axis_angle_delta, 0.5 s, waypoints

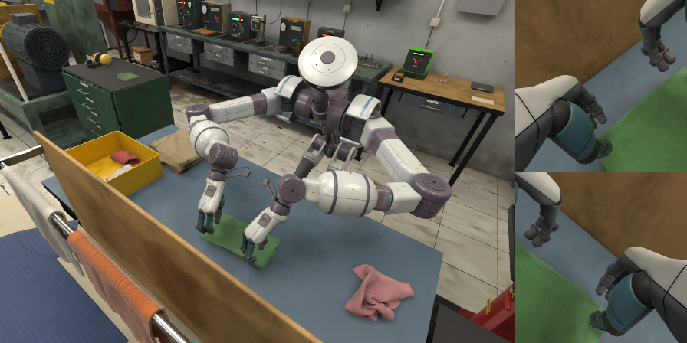R 862 -30 70, 3 1 -100, 97 23 3, 31, tips 21 32 153, 30 84 154, 6 84 154. L 850 156 66, 2 0 -100, -99 11 -2, 29, tips 21 -33 153, 30 -83 155, 6 -83 155. Base. Camera 1312 462 825, -65 -45 -61, -60 80 5

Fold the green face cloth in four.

right position: -5.2 -0.8 0.5; rotation: 0.15 -0.41 0.90 2.6; gripper: 4.1; thumb: 0.0 -0.5 0.0; index: 0.0 0.5 0.0; middle: 0.0 0.5 0.0
left position: -6.2 -0.9 0.5; rotation: 0.07 -0.36 0.93 3.6; gripper: 4.1; thumb: 0.0 0.5 0.0; index: 0.0 -0.6 0.0; middle: 0.0 -0.6 0.0
base: 0.0 0.0 0.0
